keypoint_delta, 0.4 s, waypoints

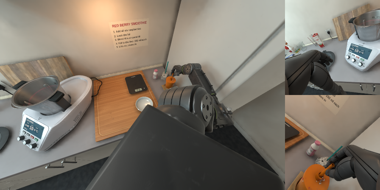R 248 517 586, -11 98 19, -23 -21 95, 0, tips 13 30 105, 21 47 106, 5 38 104, -8 36 47, -19 35 43. L -636 340 -89, 19 97 16, 75 -4 -66, 78, tips 12 6 105, 17 -85 105, 3 -85 105, -11 -85 102, -24 -85 87. Base. Head -57 54. Camera 692, 0 81 59, 100 0 0

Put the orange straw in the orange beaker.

R500483501504503484497496515t500493499i500509499m501514500r500500503l500500502 L500500500497500503503500497t500500500i500500500m500500500r500500500l500500500 B500500500
